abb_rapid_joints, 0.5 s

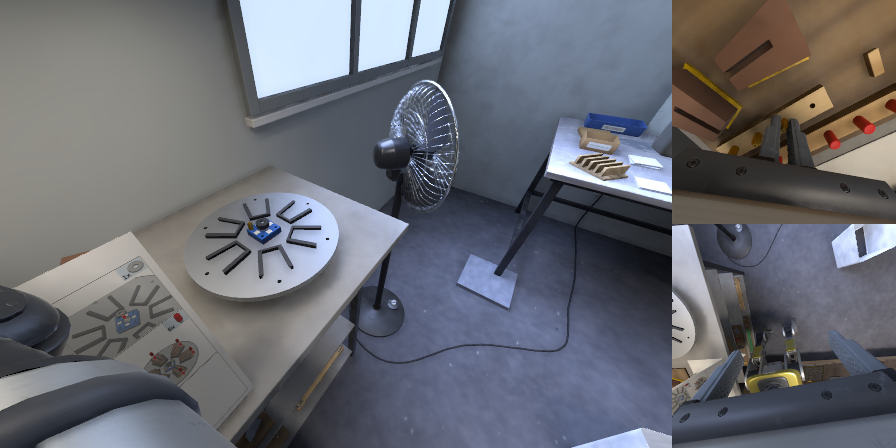R joints 149 32 -117 94 -42 97 -127, 375 -149 1286, 0 0 -100, 0 -100 0, 110. L joints 42 139 -125 100 -33 30 -52, -104 585 924, 0 0 -100, 58 -81 1, 10. Torso joints 470. Base. Head 28 41. Camera 115 40 1352, 67 36 -65, 47 -88 0
T_ROB_R: MoveAbsJ [149.0,32.3,-116.9,93.7,-42.2,97.4,-127.4], vmax, fine, tool0;
T_ROB_R: g_MoveTo 110.0;
T_ROB_L: MoveAbsJ [42.3,139.2,-125.0,100.3,-33.2,29.9,-51.7], vmax, fine, tool0;
T_ROB_L: g_MoveTo 10.4;
Set_torso [469.7];
Set_base [0.0,0.0,0.0];
Set_head [28.1,40.6];

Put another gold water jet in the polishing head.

T_ROB_R: MoveAbsJ [149.0,32.2,-116.9,93.6,-42.2,97.4,-127.5], vmax, fine, tool0;
T_ROB_L: MoveAbsJ [30.5,144.9,-113.2,110.4,-31.8,30.9,-46.0], vmax, fine, tool0;
T_ROB_L: g_MoveTo 0.0;
Set_base [0.0,-0.1,0.0];
Set_head [28.0,40.5];
